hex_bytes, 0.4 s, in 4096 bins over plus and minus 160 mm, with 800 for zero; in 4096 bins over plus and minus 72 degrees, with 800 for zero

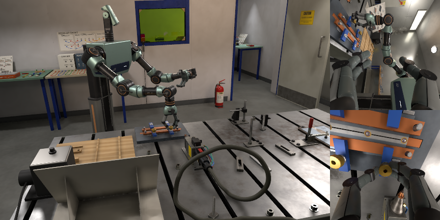R 13 635 1432, 0 100 0, 92 0 39, 19, tips 0 -20 145, 12 17 146, -12 17 146. L 86 412 1784, -52 4 -86, -8 -100 0, 64, tips 0 41 146, 12 -40 147, -12 -40 147. Base. Camera 707, -1 34 94, 100 4 0

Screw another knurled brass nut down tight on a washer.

81A80180E7FF806D58F638008008008008008008008008008008008008008008007E5800800800800800800800800800800800800
